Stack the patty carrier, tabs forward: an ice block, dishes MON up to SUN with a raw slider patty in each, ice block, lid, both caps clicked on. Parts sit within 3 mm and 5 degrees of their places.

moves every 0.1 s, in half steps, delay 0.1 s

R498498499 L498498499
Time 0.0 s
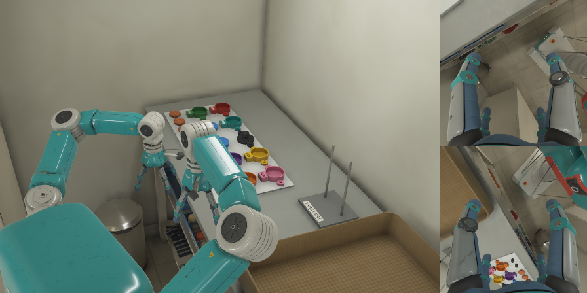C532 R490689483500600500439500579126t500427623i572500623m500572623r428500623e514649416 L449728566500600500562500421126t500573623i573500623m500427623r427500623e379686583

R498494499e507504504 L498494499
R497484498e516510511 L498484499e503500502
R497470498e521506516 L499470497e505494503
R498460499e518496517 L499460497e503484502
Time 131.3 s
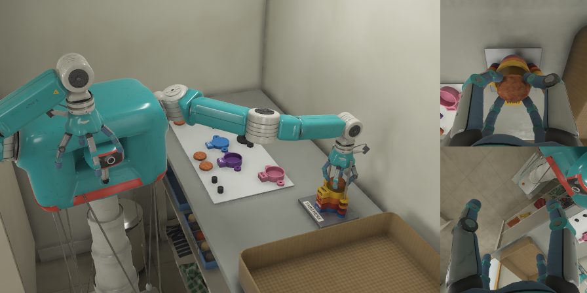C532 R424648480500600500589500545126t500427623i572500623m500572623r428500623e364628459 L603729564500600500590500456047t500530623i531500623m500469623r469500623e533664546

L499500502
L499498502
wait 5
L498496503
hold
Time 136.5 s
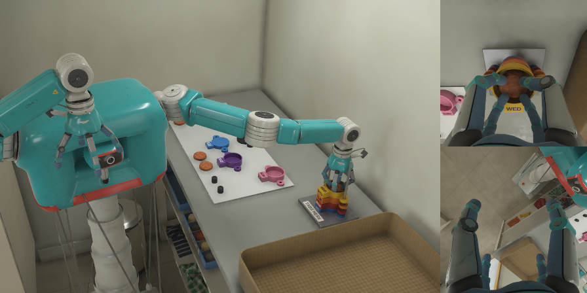C532 R424648480500600500589500545126t500427623i572500623m500572623r428500623e364628459 L602733565500600500590500456029t500522621i523500622m500479621r477500622e533667546

L499484502t500503501i501500501m500497501r499500501
Lt500507502i508500502m500492502r492500502
L499494502t500510502i511500502m500489502r489500502
Lt500508501i510500501m500491501r490500501
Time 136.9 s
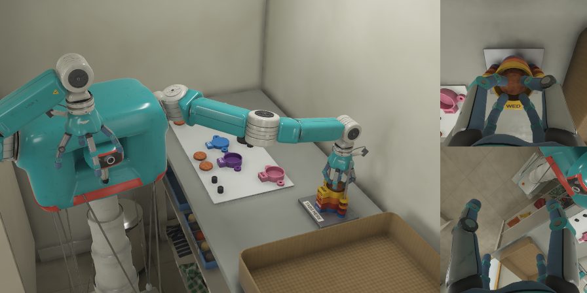C532 R424648480500600500589500545126t500427623i572500623m500572623r428500623e364628459 L602731565500600500590500456035t500525622i523500622m500477622r477500622e533666546

Lr494500500
Li503500500
hold
hold
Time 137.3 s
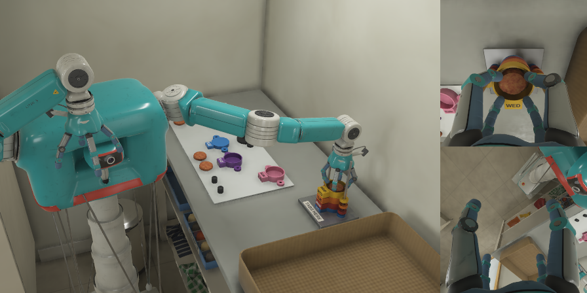C532 R424648480500600500589500545126t500427623i572500623m500572623r428500623e364628459 L602731565500600500590500456051t500533623i533500623m500468623r467500623e533666545

L499496502t500495500i496500500m500504500r504500500
Li495500500
L498496503t500498500i498500500m500502500r502500500
Lt500496499i494500499m500506499r506500499
Lt500499500i498500500m500501500r502500500
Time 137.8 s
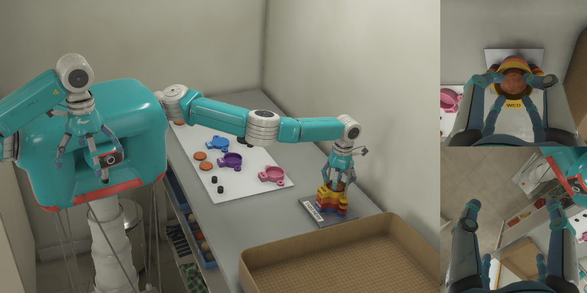C532 R424648480500600500589500545126t500427623i572500623m500572623r428500623e364628459 L602731565500600500590500456043t500528623i529500623m500472623r471500623e533666545

Lt500496499i496500499m500505499r504500499
Lt500501500i501500500m500499500r499500500
hold
L499500502r499500501
L499506502i501500501
L497510501
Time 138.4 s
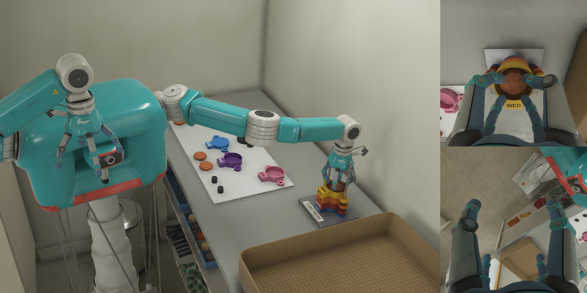C532 R424648480500600500589500545126t500427623i572500623m500572623r428500623e364628459 L602732565500600500590500456042t500527623i528500623m500473623r472500623e533667545

L499510502
L499506502
L499502502
Lt500496500i496500500m500503500r504500500
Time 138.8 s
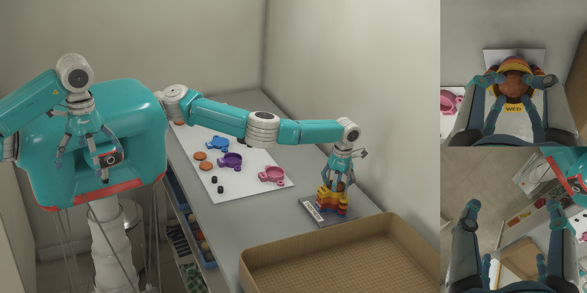C532 R424648480500600500589500545126t500427623i572500623m500572623r428500623e364628459 L602733565500600500590500456042t500528623i527500623m500473623r473500623e533668546

Li495500500m500504500r505500500
Lt500498500i500500499
Li497500499m500501500r503500499
Lt500496498i492500497m500505498r508500497
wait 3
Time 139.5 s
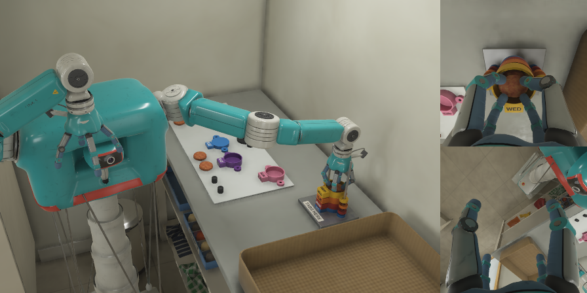C532 R424648480500600500589500545126t500427623i572500623m500572623r428500623e364628459 L602733565500600500590500456031t500522621i525500623m500478622r476500623e533668545

hold
Lr506500498
hold
hold
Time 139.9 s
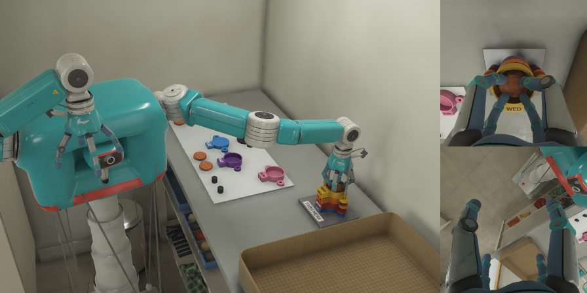C532 R424648480500600500589500545126t500427623i572500623m500572623r428500623e364628459 L602733565500600500590500456029t500522621i525500623m500480621r476500623e533668545

hold
hold
hold
hold
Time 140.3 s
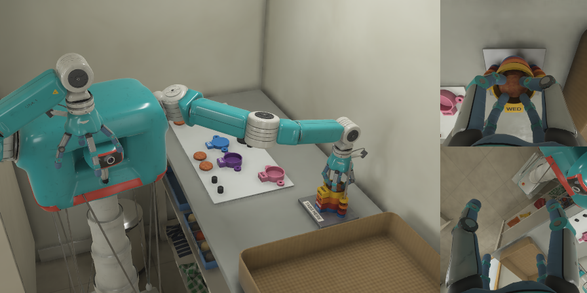C532 R424648480500600500589500545126t500427623i572500623m500572623r428500623e364628459 L602733565500600500590500456029t500522621i525500623m500480621r476500623e533668545

hold
hold
hold
L499500502
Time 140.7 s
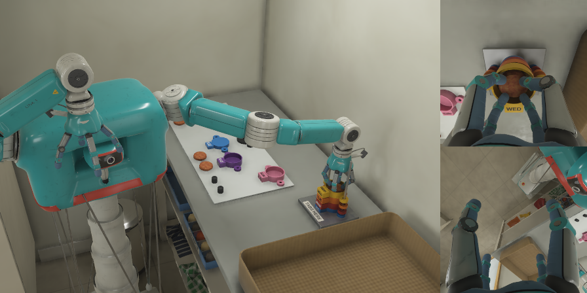C532 R424648480500600500589500545126t500427623i572500623m500572623r428500623e364628459 L602733565500600500590500456029t500522621i525500623m500480621r476500623e533668545

L499498502
L499492502
L499484502
L500484500t500502501i501500500m500497501r499500500
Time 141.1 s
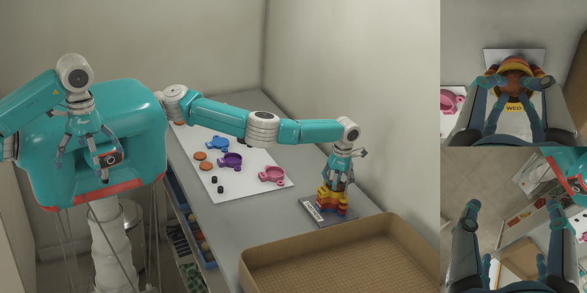C532 R424648480500600500589500545126t500427623i572500623m500572623r428500623e364628459 L602733565500600500590500456029t500522621i520500621m500480621r480500621e533667545

L499490502t500507502i508500502m500492502r491500502
Lt500510502i513500502m500488502r487500502
L499496502t500509501
Lt500505500
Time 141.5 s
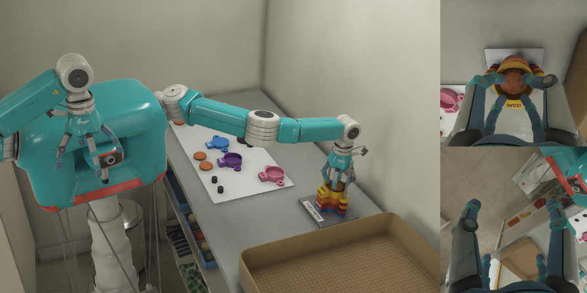C532 R424648480500600500589500545126t500427623i572500623m500572623r428500623e364628459 L602731565500600500590500456047t500531623i530500623m500470623r471500623e533666545

Lr497500500
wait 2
Lt500496500i496500500m500504500r504500500
Lt500497499i496500499m500504499r504500499
Lt500495499i493500498m500507498r507500498
Lt500499500i499500500m500501500r501500500
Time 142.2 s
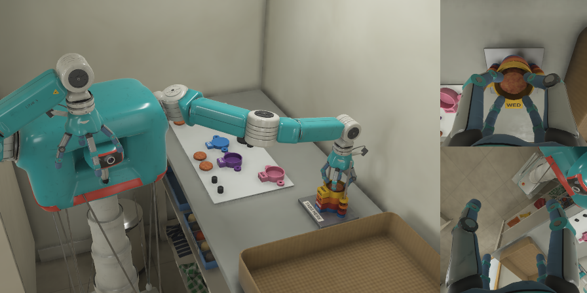C532 R424648480500600500589500545126t500427623i572500623m500572623r428500623e364628459 L602731565500600500590500456045t500530623i529500622m500471623r471500623e533666545

Lt500497499i496500499m500504499r505500499
Lt500500501i500500501m500499501r499500501
Lt500498500i497500500m500503500r503500500
Lt500500501i501500501m500499501r498500501
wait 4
L499506502
L499512502
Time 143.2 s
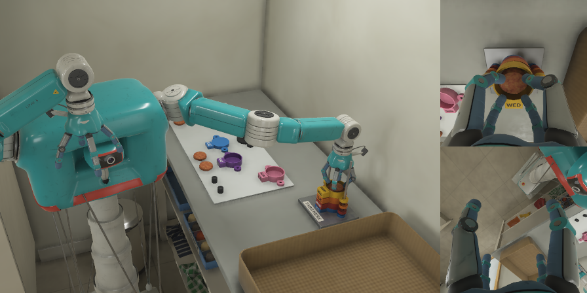C532 R424648480500600500589500545126t500427623i572500623m500572623r428500623e364628459 L602731565500600500590500456041t500527623i527500623m500473623r472500623e533666545

L499512502
L499506502
hold
Lt500496500i497500500m500503500r504500500
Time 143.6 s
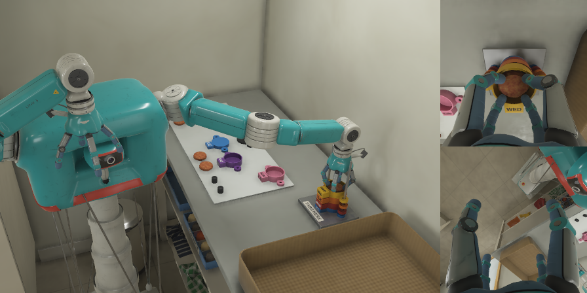C532 R424648480500600500589500545126t500427623i572500623m500572623r428500623e364628459 L602733565500600500590500456041t500527623i527500623m500473623r472500623e533668545

L500500500t500495500i496500500m500504500
Lt500500499i499500500m500504500r505500500
Lt500497499i496500499m500504499r504500499
Lt500496498i494500498m500505498r505500498
L499500502m500505498
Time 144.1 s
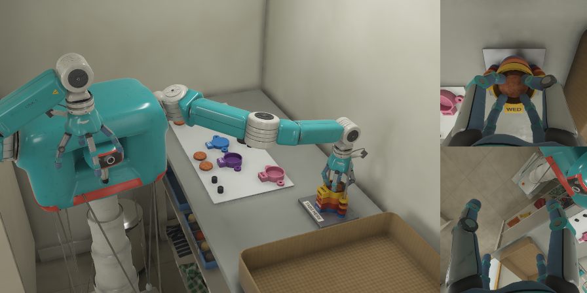C532 R424648480500600500589500545126t500427623i572500623m500572623r428500623e364628459 L602733565500600500590500456036t500524623i526500623m500475623r475500623e533668545

hold
hold
hold
hold
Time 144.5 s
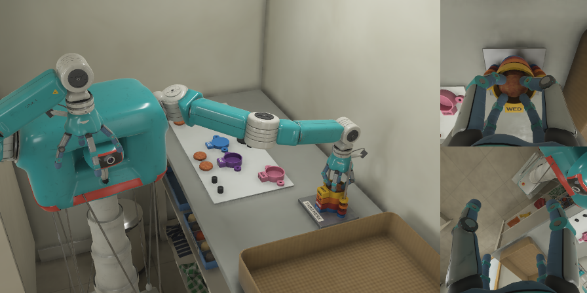C532 R424648480500600500589500545126t500427623i572500623m500572623r428500623e364628459 L602733565500600500590500456032t500522622i525500623m500477622r476500623e533668545

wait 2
L497498501
L497492501
L500484500e503486502
L500484500t500502501i501500500m500498500r499500500
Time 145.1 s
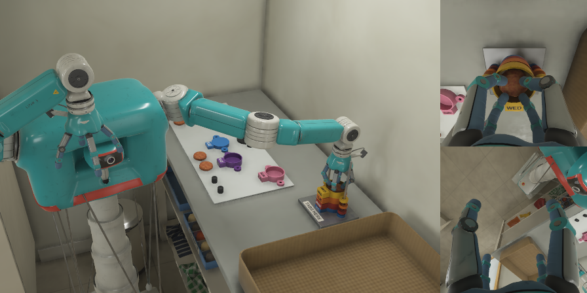C532 R424648480500600501589500545126t500427623i572500623m500572623r428500623e364628459 L602732565500600500590500456029t500522621i521500621m500480621r479500622e533666545

L499490502t500507501i507500501m500492501r492500501
Lt500510502i511500502m500488502r489500502
Lt500509501r490500501
hold
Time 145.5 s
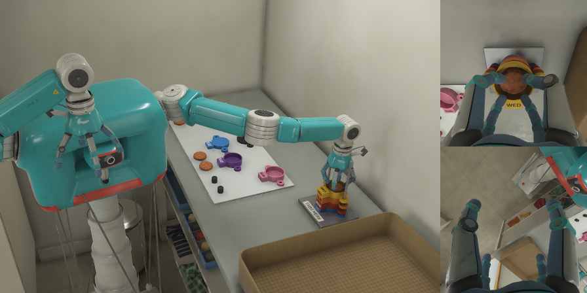C532 R424648480500600500589500545126t500427623i572500623m500572623r428500623e364628459 L602731565500600500590500456047t500531623i530500623m500470623r470500623e533666545

L499496502t500502500i503500500
hold
hold
L499470502
L499440502
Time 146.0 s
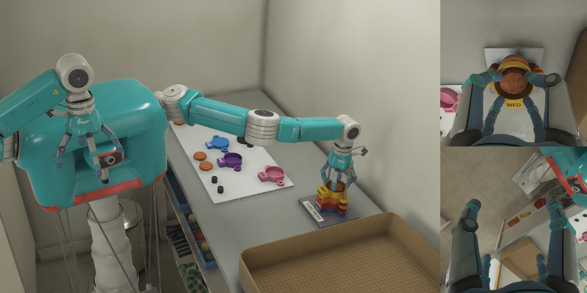C532 R424648480500600500589500545126t500427623i572500623m500572623r428500623e364628459 L602731565500600500590500456052t500533623i533500623m500468623r467500623e533666545

L499412502
L499396502e497444505
L499388502e497438510
L497388505t500504500i504500500m500495500r496500500e495438513
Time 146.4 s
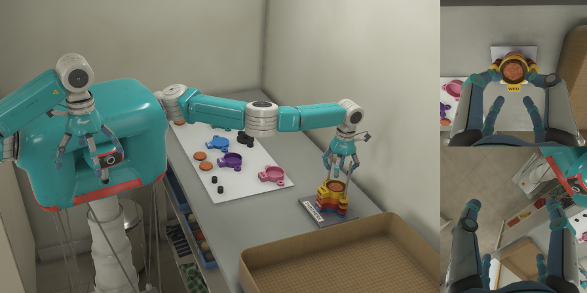C532 R424648480500600500589500545126t500427623i572500623m500572623r428500623e364628459 L602711565500600500590500456052t500533623i533500623m500468623r467500623e532653546

L487400520t500512500i512500500m500487500r488500500
L471416539t500516500i516500500m500484500r484500500
L453452563m500487500
L441482582e482474488
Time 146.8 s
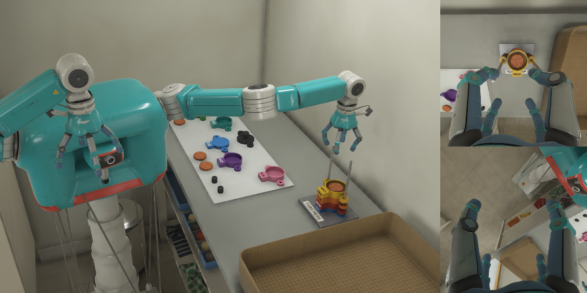C532 R424648480500600500589500545126t500427623i572500623m500572623r428500623e364628459 L599693569500600500590500456072t500543623i542500623m500458624r458500623e530644547

L436498590e485474494
L433502591
L433506591
L436510590500498500500
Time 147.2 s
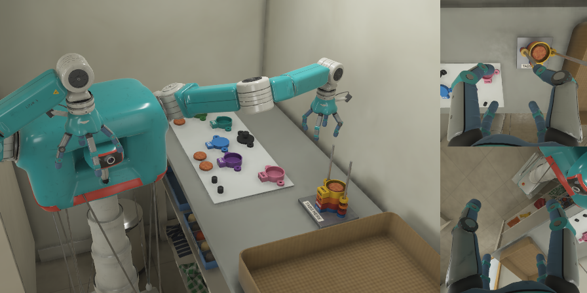C532 R424648480500600500589500545126t500427623i572500623m500572623r428500623e364628459 L584692590500600500590500456085t500549623i549500623m500450623r451500623e526638545

L436518590e509488521
L436522590e512486527
L437526589e516492532
L437528589e522498538
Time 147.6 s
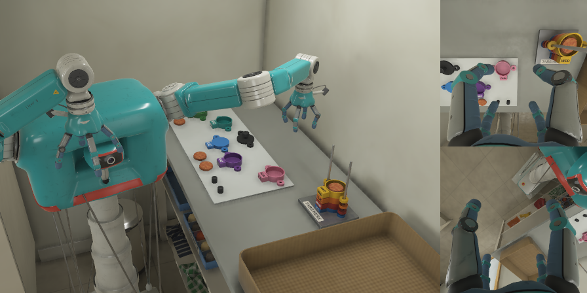C532 R424648480500600501589500545126t500427623i572500623m500572623r428500623e364628459 L572696607500600500590500457086t500549623i549500623m500450623r451500623e528636549

L438530587e526500544
L438532587e526498551
L438532587e526500560
L438530587e527502567
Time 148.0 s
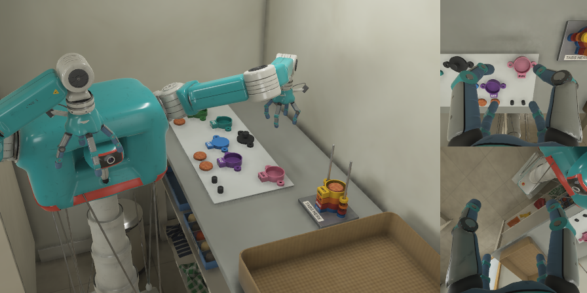C532 R424648480500600500589500545126t500427623i572500623m500572623r428500623e364628459 L556704628500600500590500457086t500549623i549500623m500450623r451500623e535635562

L437530589e524502575
L437530589
L438532587500498500500
L438530587
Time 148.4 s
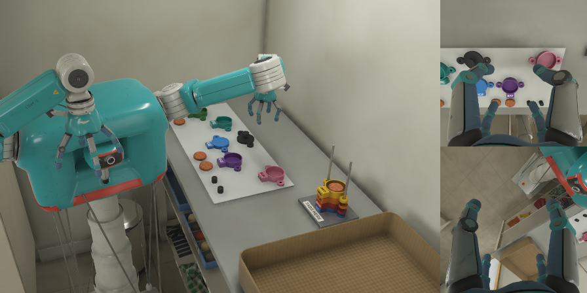C532 R424648480500600501589500545126t500427623i572500623m500572623r428500623e364628459 L544710644500600500590500457086t500549623i549500623m500450623r451500623e538636575

L438532587
L438532587
L438530587
L438530587
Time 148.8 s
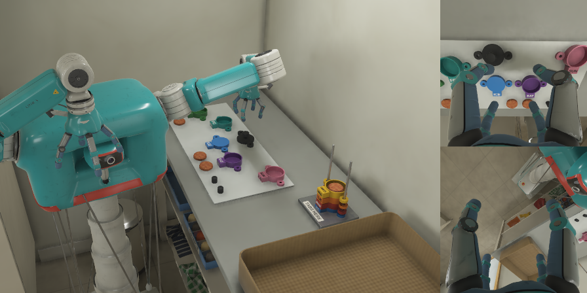C532 R424648480500600501589500545126t500427623i572500623m500572623r428500623e364628460 L529719665500600499591500458086t500549623i549500623m500450623r451500623e540640602

L438530587
L438532587
L438532587
L438530587
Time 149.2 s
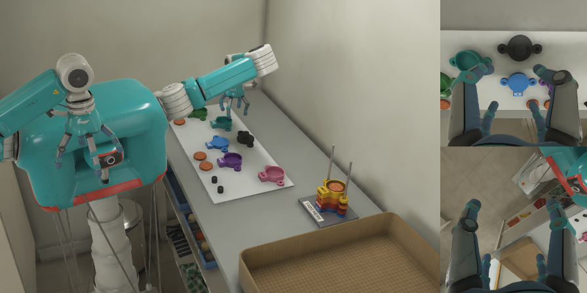C532 R424648480500600501589500545126t500427623i572500623m500572623r428500623e364628459 L517725682500600499591500458086t500549623i549500623m500450623r451500623e537643618

L438530587
L436530586
L436532586501498498500
L439532585
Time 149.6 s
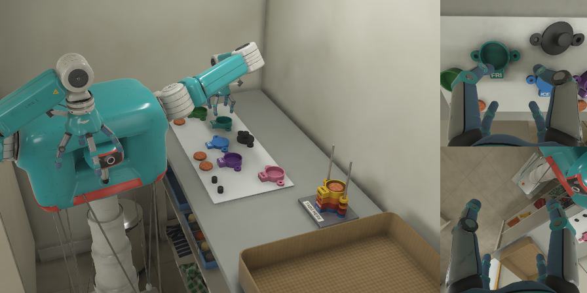C532 R424648480500600501589500545126t500427623i572500623m500572623r428500623e364628459 L502733703500600499591500458086t500549623i549500623m500450623r451500623e522651643

L443528578
L451524567502500501500
L468516544
L483506523
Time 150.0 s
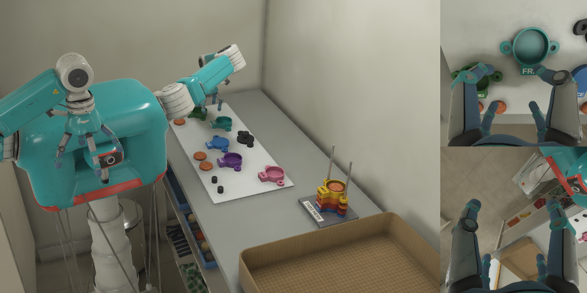C532 R424648480500600500589500545126t500427623i572500623m500572623r428500623e364628459 L490739718500600500591500459086t500549623i549500623m500450623r451500623e509659655

L494500510
L497500505
hold
hold
